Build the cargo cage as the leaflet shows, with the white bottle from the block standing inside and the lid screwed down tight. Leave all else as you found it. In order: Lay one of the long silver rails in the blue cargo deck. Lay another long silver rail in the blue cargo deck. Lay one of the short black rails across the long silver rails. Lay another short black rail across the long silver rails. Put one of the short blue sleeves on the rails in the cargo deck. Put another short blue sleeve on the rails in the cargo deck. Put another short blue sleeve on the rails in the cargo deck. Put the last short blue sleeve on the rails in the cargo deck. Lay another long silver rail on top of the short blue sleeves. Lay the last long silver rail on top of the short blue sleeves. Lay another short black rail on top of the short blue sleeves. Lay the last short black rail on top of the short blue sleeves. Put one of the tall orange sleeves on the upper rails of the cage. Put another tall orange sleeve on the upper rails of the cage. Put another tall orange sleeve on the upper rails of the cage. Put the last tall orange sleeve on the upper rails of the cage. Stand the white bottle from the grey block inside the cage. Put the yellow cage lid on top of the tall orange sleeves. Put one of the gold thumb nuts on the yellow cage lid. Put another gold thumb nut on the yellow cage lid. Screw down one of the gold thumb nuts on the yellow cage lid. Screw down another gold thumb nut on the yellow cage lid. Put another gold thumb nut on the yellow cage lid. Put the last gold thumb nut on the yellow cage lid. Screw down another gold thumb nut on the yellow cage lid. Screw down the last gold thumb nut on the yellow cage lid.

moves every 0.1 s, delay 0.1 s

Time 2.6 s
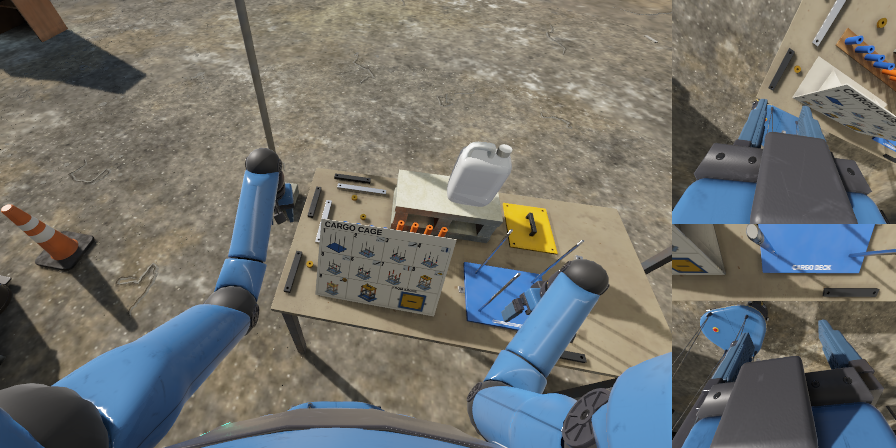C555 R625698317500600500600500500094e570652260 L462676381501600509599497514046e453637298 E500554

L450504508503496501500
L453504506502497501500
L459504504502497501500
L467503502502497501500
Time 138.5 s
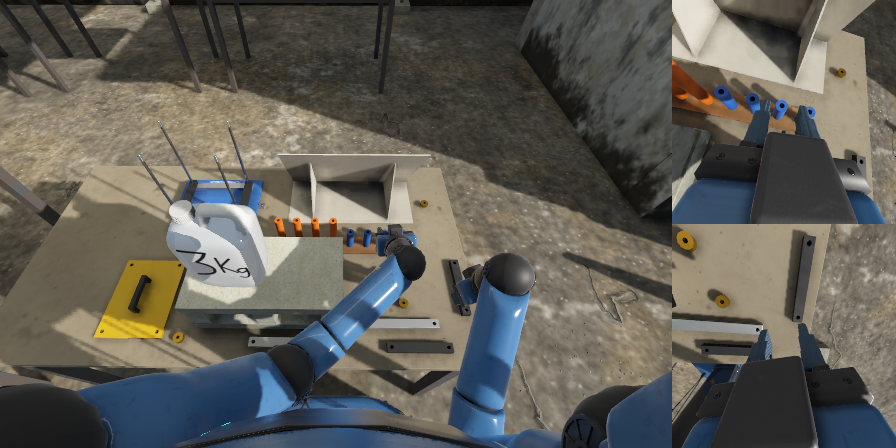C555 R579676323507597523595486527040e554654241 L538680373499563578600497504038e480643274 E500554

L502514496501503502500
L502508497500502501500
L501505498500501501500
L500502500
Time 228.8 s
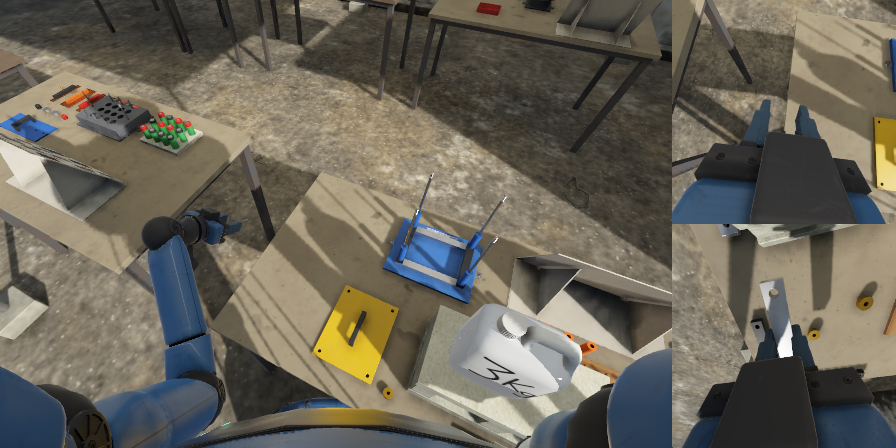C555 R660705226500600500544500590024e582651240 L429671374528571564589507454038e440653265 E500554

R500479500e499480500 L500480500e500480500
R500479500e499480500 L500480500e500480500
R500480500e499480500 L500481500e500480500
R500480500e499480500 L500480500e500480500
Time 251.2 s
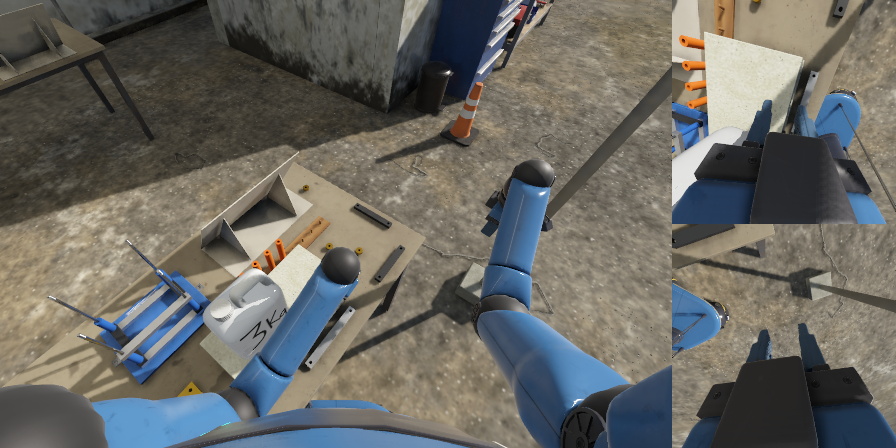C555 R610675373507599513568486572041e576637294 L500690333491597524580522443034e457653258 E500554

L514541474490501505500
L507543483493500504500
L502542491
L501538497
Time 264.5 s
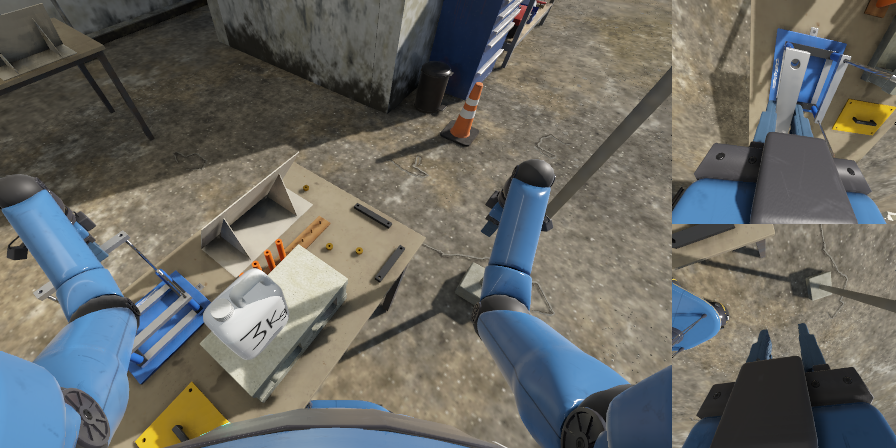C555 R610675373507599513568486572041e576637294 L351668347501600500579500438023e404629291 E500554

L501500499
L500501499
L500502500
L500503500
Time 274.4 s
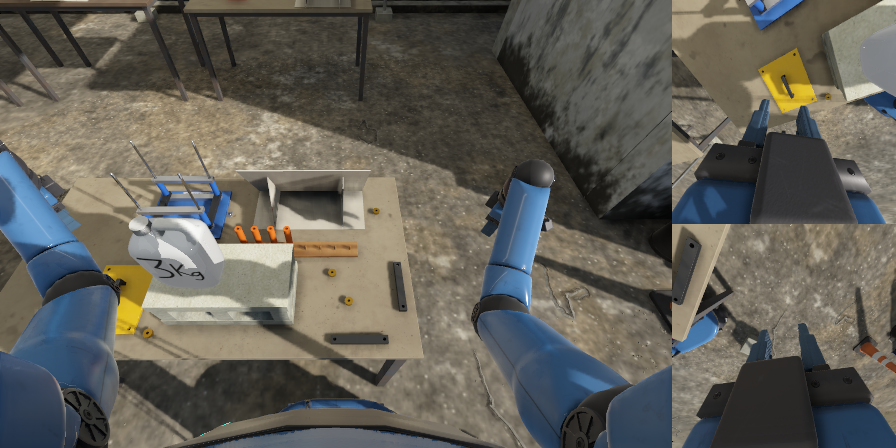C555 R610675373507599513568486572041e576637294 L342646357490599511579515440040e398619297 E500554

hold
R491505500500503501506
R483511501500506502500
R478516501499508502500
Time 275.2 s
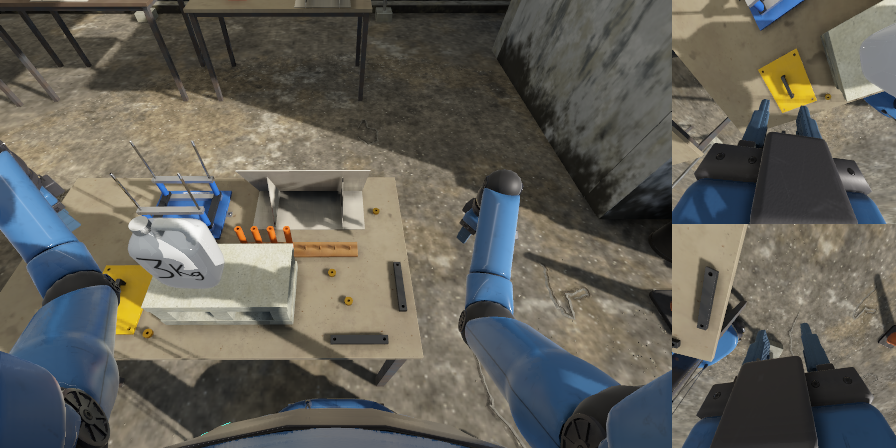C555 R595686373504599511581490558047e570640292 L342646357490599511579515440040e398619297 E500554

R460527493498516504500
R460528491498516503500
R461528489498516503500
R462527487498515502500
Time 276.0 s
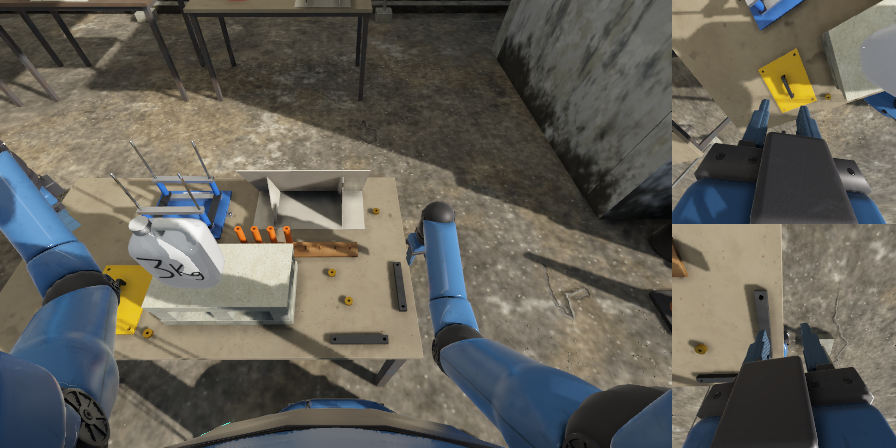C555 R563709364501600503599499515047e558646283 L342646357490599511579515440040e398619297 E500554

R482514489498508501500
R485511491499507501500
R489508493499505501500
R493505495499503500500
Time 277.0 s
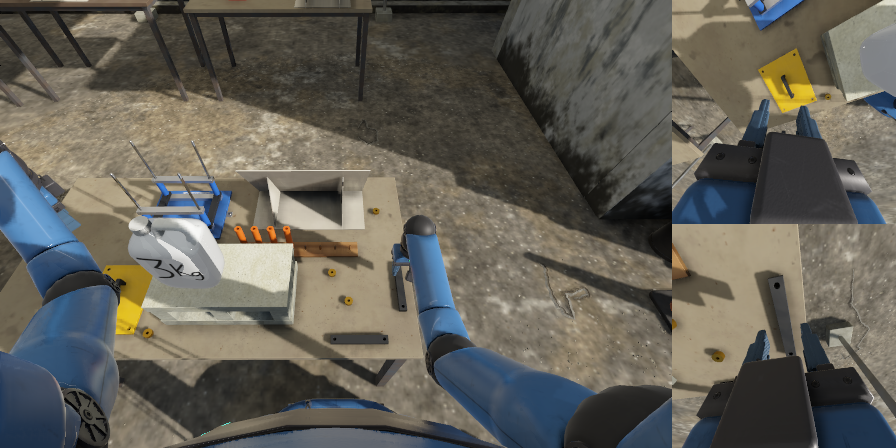C555 R554716359500600500600500500047e555647279 L342646357490599511579515440040e398619297 E500554

R500506500
R500512500
R500517500
R499520500
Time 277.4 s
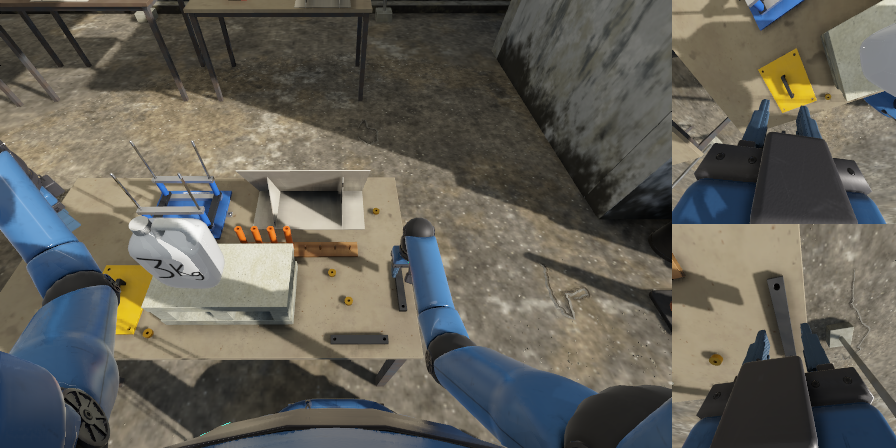C555 R554720359500600500600500500047e555647280 L342646357490599511579515440040e398619297 E500554

R499521500
R500521500500501500500
R500519499
R500515499
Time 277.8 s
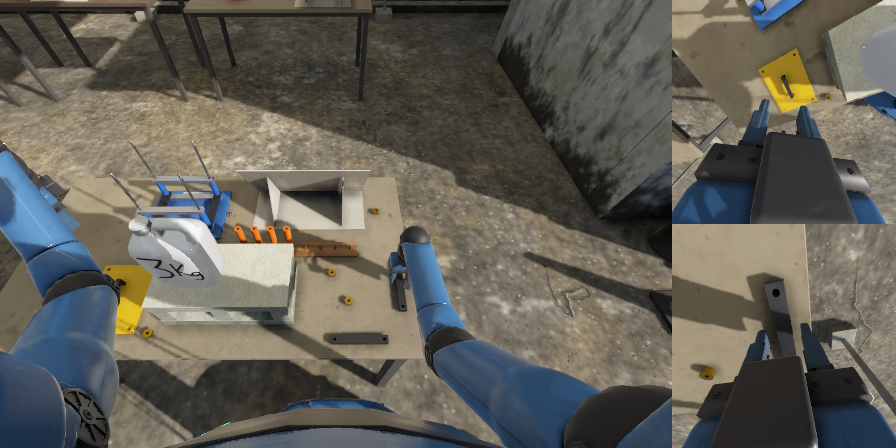C555 R554729359500600500600500500047e555646283 L342646357490599511579515440040e398619297 E500554

R500510500
R500506500
R500503500
hold
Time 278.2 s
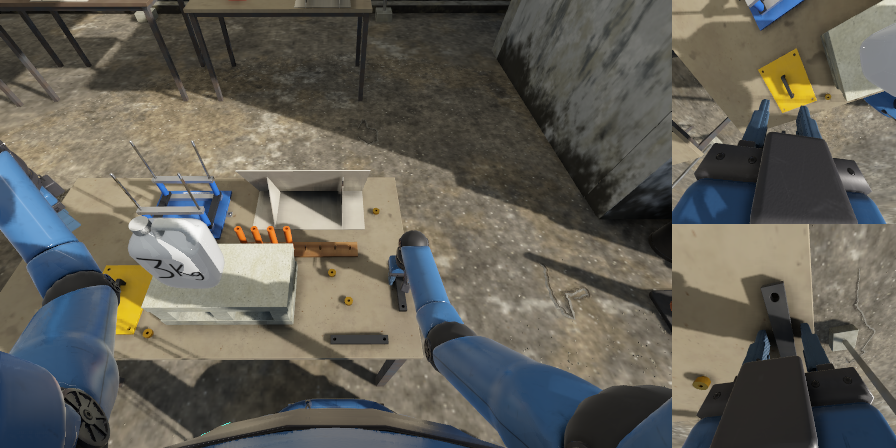C555 R554733359500600500600500500047e555645285 L342646357490599511579515440040e398619297 E500554

hold
R500499500500500500460
R500500499500500500460
R500500500500500500460
hold
R501499500
R501499499500500500469
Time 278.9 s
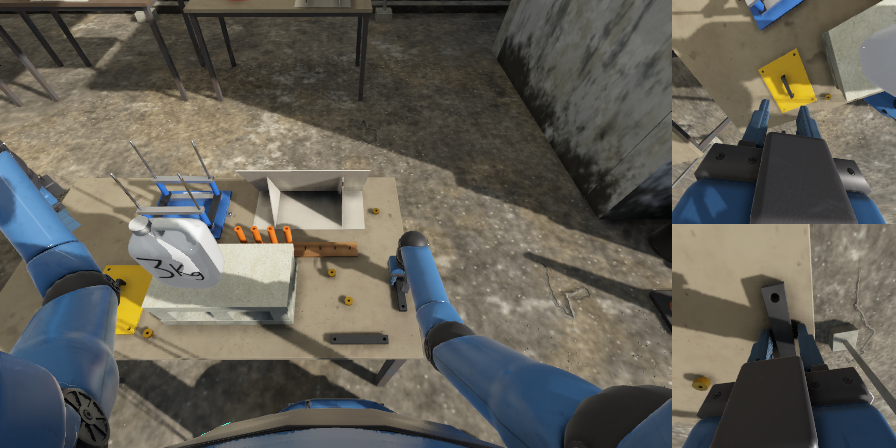C555 R554734359500600500600500500031e555645285 L342646357490599511579515440040e398619297 E500554

hold
R500500500
hold
hold
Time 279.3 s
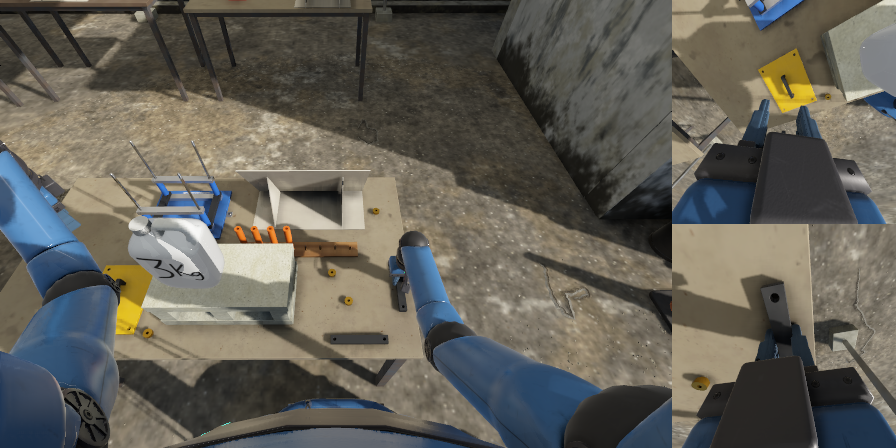C555 R554733359500600500600500500023e555645285 L342646357490599511579515440040e398619297 E500554

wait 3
R500490500 L509498505499501501505
R500480500 L518496511498501501500
R503472500 L524495515498502502500
R508469500500501500500 L528494517498502503500
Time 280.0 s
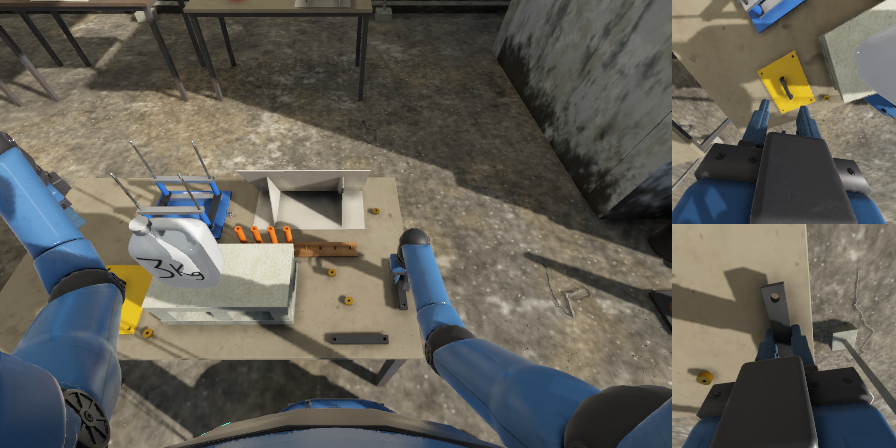C555 R554729359500600500600500500023e555646283 L346646360489599510578514439041e400619299 E500554

R522475499500506500500 L534494520498502503500
R537485497500510500500 L538495522498503503500
R545494496500511500500 L542496524499504504500
R546498495499511500500 L545498525500504504500
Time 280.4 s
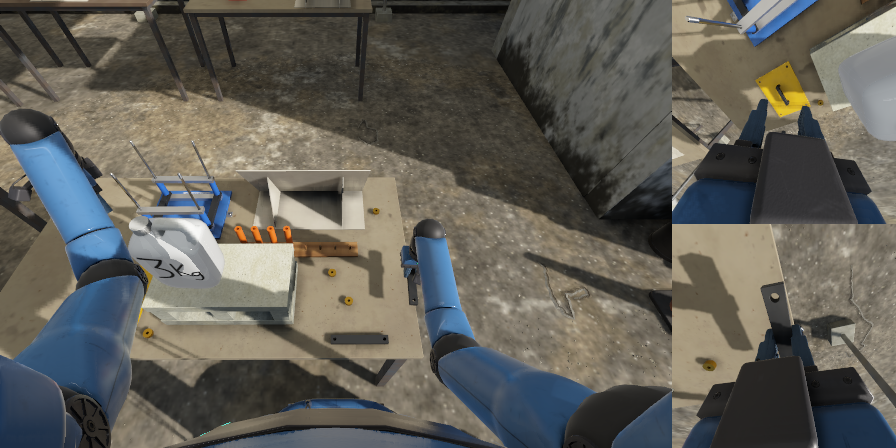C555 R563719358500600501600500491023e558647279 L360643368485599507575516436045e408620304 E500554

R542500493499510500500 L547501523501503503500
R537500493500509500500 L547504520501503502500
R529499493500508499500 L548508516501504501500
R521498494500506499500 L549511513500505499500
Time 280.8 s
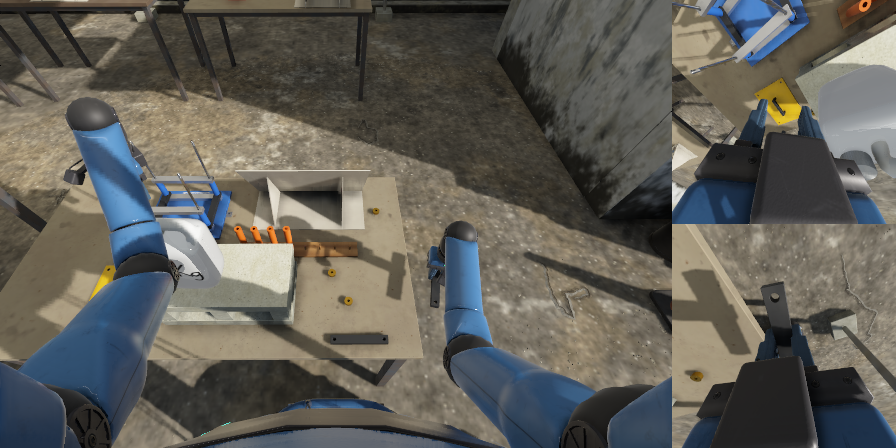C555 R581719356499600500597501476023e563647279 L380644378480598509570520432045e420623308 E500554

R511499496 L549513510500504499500
R504500499500501500500 L550515508500504499500
L550518505500505499500
L549520502500506498500
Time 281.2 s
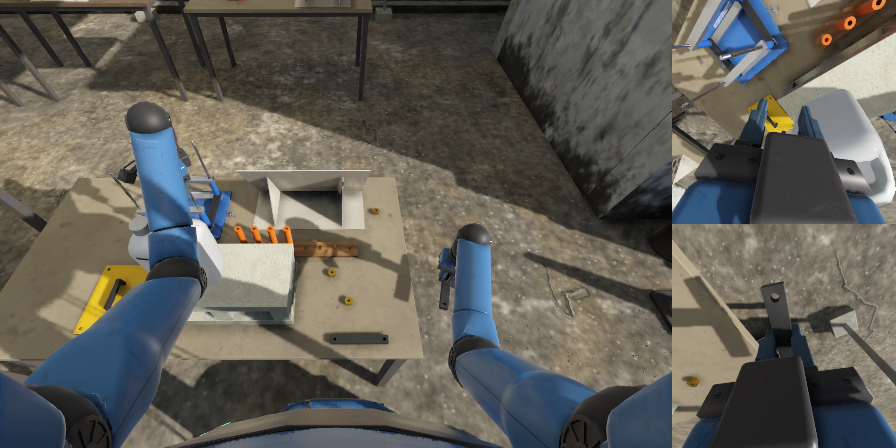C555 R587718354500600500596500471023e565647278 L402649383482598510566520428045e431627308 E500554

L548521497499506498500
L548521492498505498500
L546522486496506499500
L544522482495507499500
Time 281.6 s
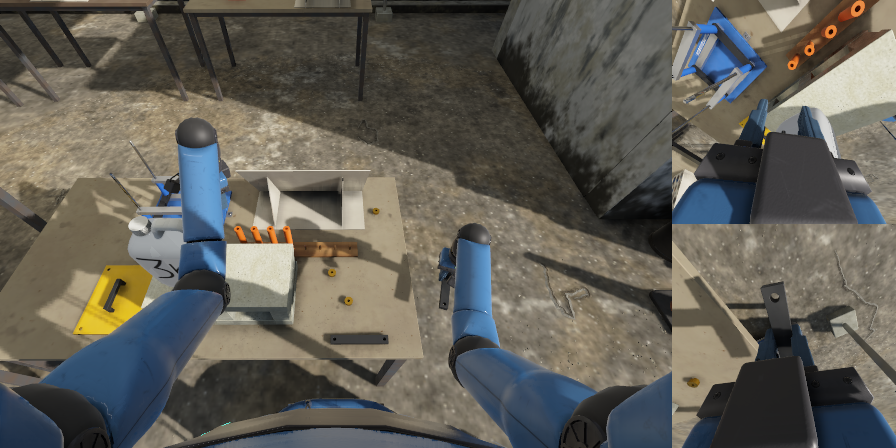C555 R587719354500600500596500471023e565647278 L424659382484598510560517422045e441633303 E500554

L543522480495507500500
L543522478496507501500
L542522477496507502500
R500499499 L541522475496508502500
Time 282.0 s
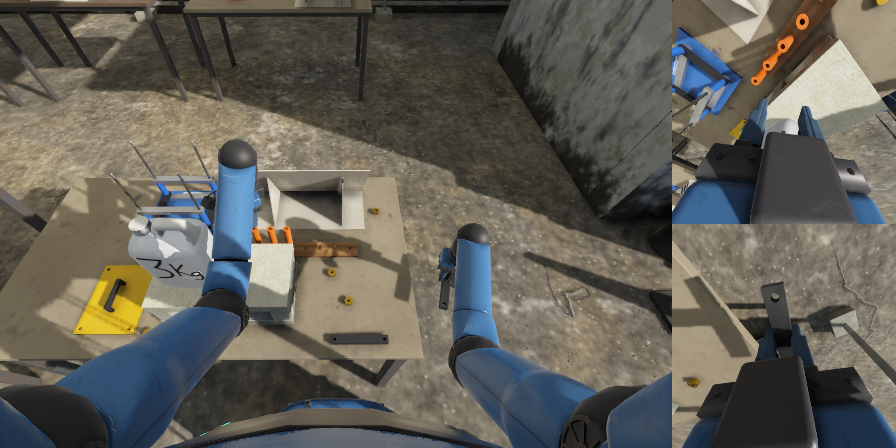C555 R587719354500600500596500471023e565647278 L443669374485599505551512415045e449638296 E500554

L540522474496509502500
L539522473497508502500
L539522474498508502500
L540522476499509501500
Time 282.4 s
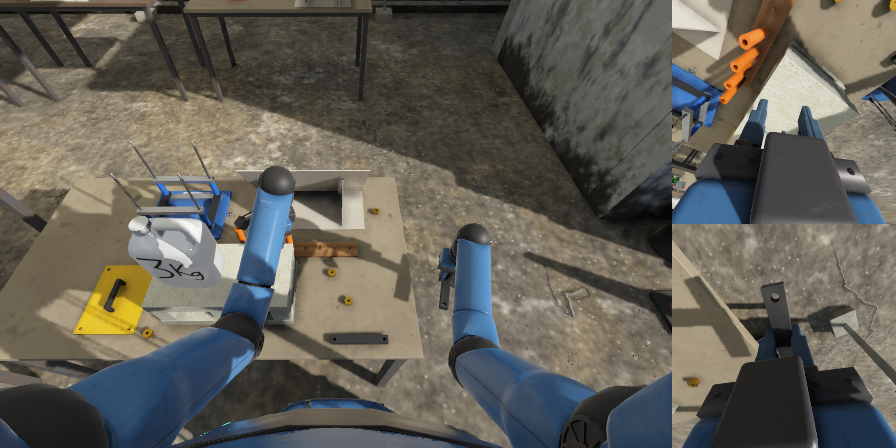C555 R587718354500600500596500471023e565647278 L461678363481598502540509409045e456644287 E500554

L542523479501509500500
L543524481503509499500
L543524481503509497500
L542523479502508496500
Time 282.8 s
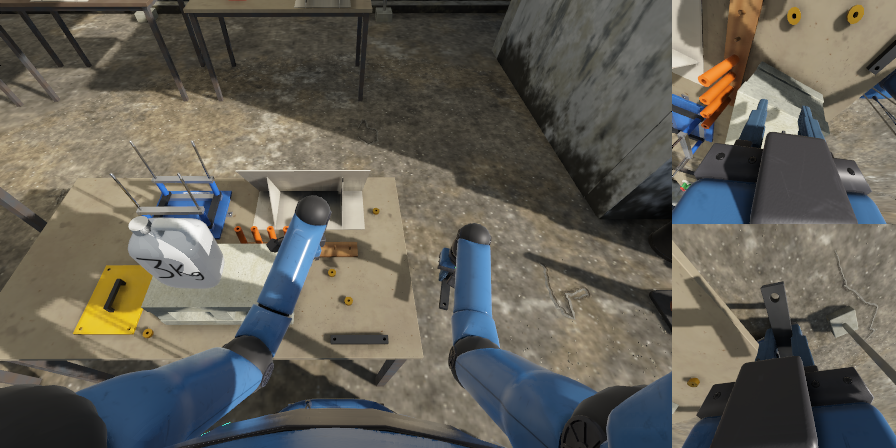C555 R587718354500600500596500471023e565647278 L480689353480598506527511404045e461647277 E500554

L541523476502508495500
L541522474501508495500
L539522471500507495500
L537521469499506494500
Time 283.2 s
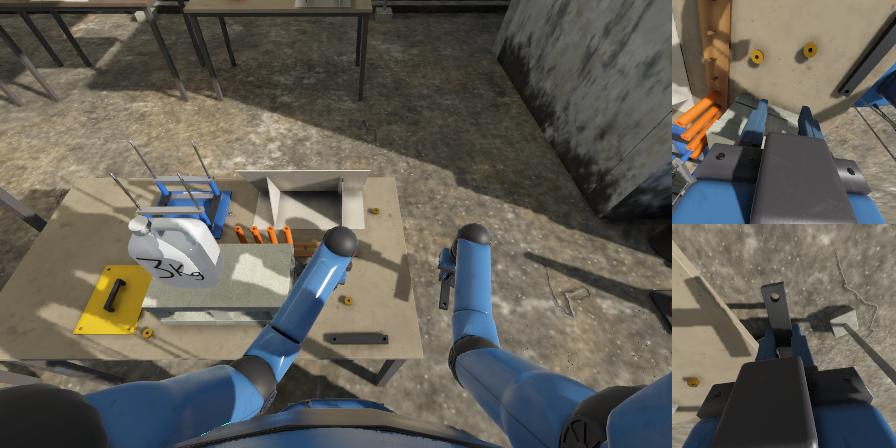C555 R587718354500600500596500471023e565647278 L498699343487599510515512402045e463649270 E500554

L534520466497506495500
L530519466496505496500
L525517467496504496500
L521514470496504496500
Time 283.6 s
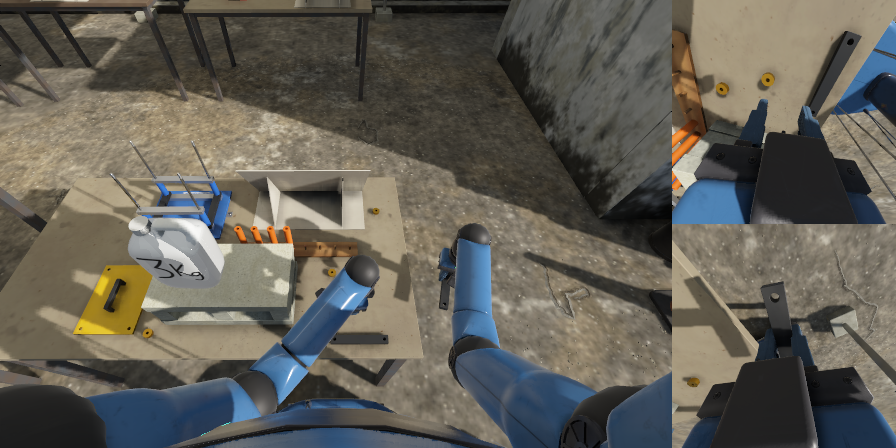C555 R587718354500600500596500471023e565647278 L513708328495600508507508401045e464651264 E500554

L516511474496504497500
L512510476496503498500
L510508481497502499500
L508505486498501499500
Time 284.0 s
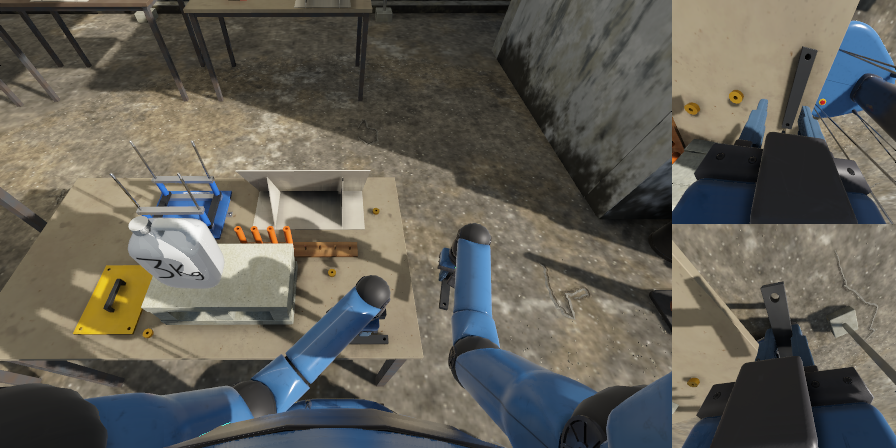C555 R587718354500600500596500471023e565647278 L520713318499600503502503400045e463652260 E500554

L505503491
L502502494499501499500
hold
hold
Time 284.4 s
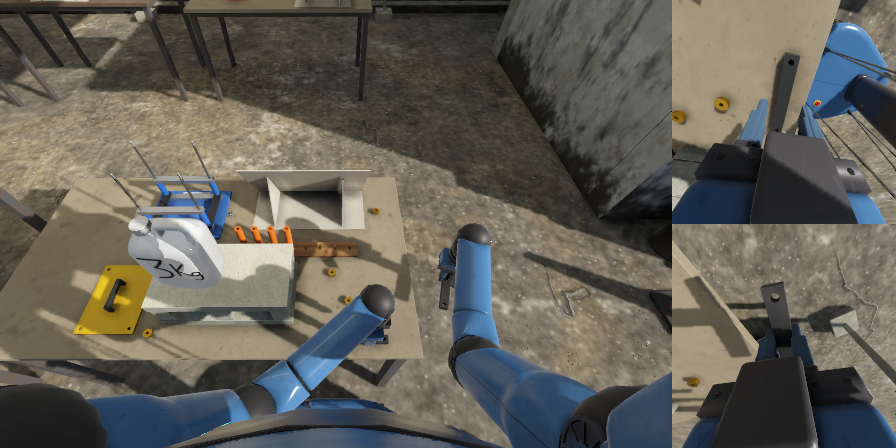C555 R587718354500600500596500471023e565647278 L523716312500600500501500400045e463652259 E500554

hold
hold
hold
L500505500
L499512500
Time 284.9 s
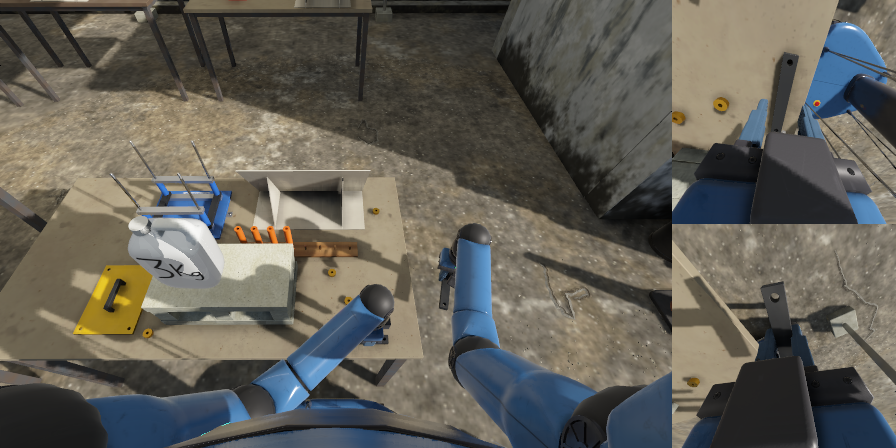C555 R587718354500600500596500471023e565647278 L523716312500600500500500400045e463652259 E500554

L499517500
L499520500
L500522500
L500522500
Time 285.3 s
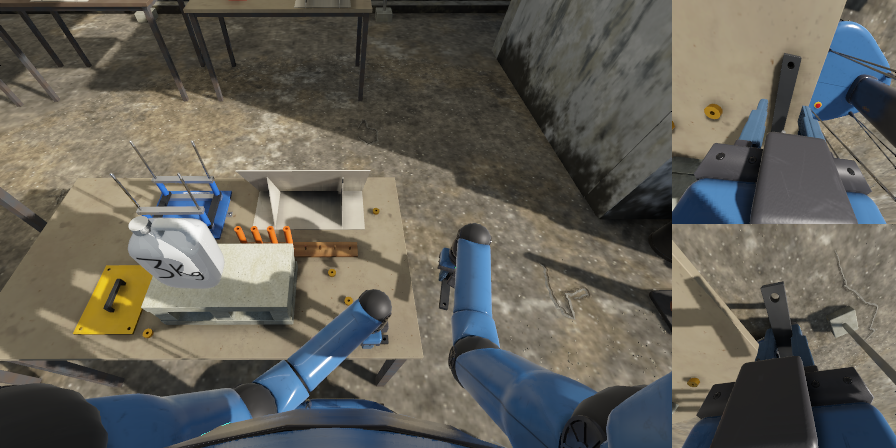C555 R587718354500600500596500471023e565647278 L523724312500600500500500400045e464652259 E500554

L500518500
L500514500
L500510500
L499507500
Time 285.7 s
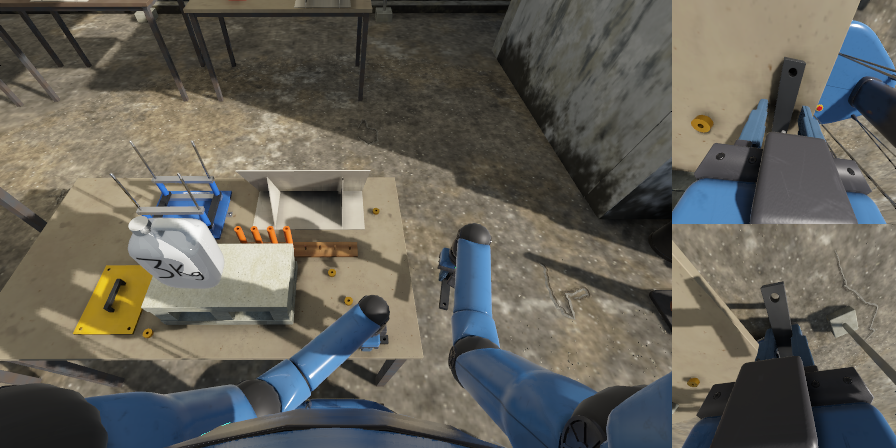C555 R587718354500600500596500471023e565647278 L523732312500600500500500400045e465651261 E500554

hold
hold
L500500500500500500460
L500500499500500500460
L501499500500500500460
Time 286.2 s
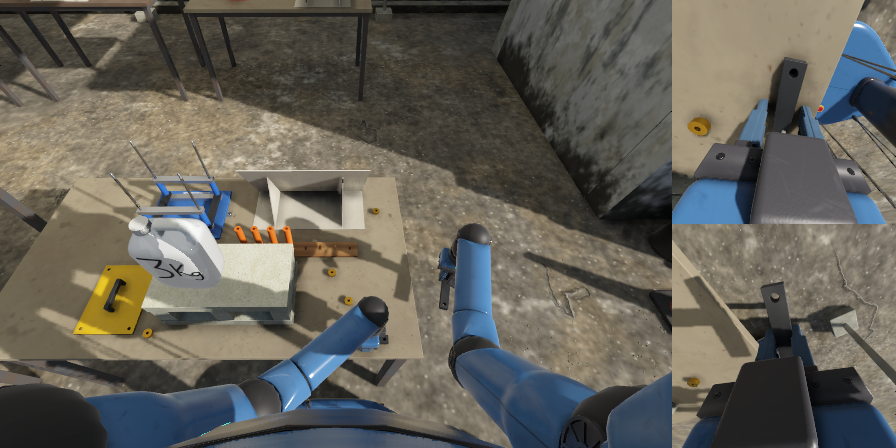C555 R587718354500600500596500471023e565647278 L523733312500600500500500400045e466651261 E500554

L500499500500500500464
L500500500
hold
hold
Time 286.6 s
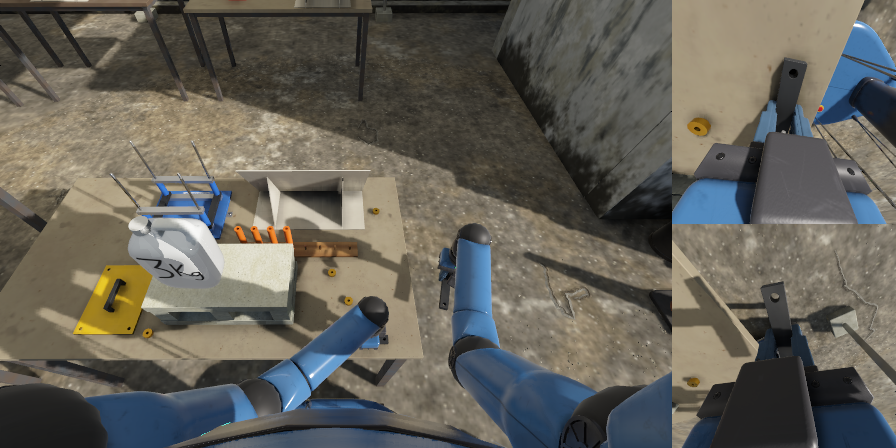C555 R587718354500600500596500471023e565647278 L523733312500600500500500400023e466651261 E500554

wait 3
L500489500
L500477500
L498468503500499502500
L495463508500498503500
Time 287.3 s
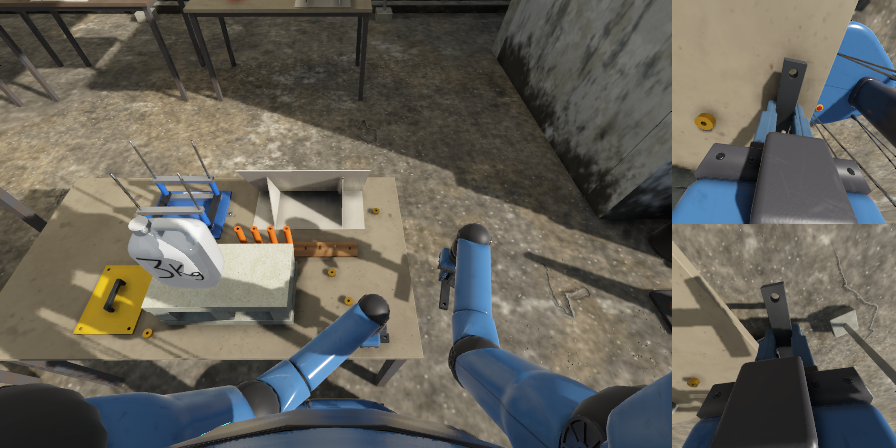C555 R587718354500600500596500471023e565647278 L523728312500600500500500400023e465651260 E500554

L490463522500495506500
L484467534500492509500
L479470540499490510500
L475472541498489510500
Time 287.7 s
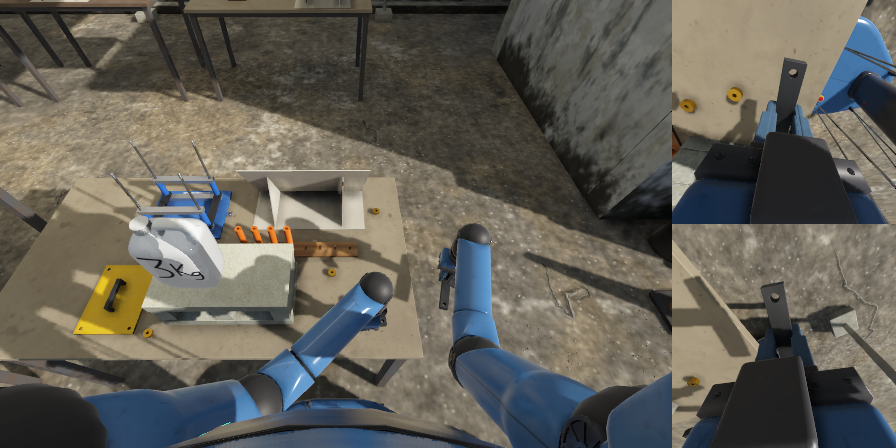C555 R587718354500600500596500471023e565647279 L519713321492600500508500400023e467650265 E500554

L472473539498489508500
L470473537498489507500
L468474536498488505500
L468476536498488503500
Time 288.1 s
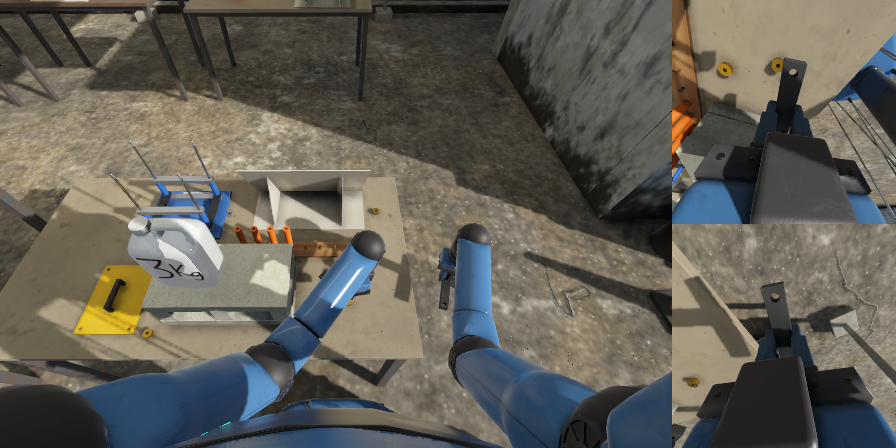C555 R587718354500600500596500471023e565647278 L507701338481598494524499403023e471645277 E500554

L466478535499489501500
L465479534500490500500
L464479534501491500500
L463479533502491499500
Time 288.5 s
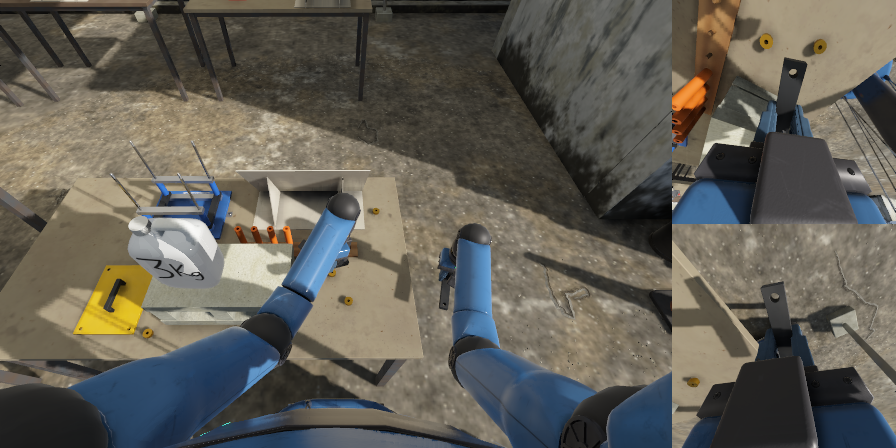C555 R587718354500600500596500471023e565647278 L492691353481597489541498409023e468640288 E500554

L462480531503492499500
L462480530503493499500
L461480530503493499500
L459479529504493499500
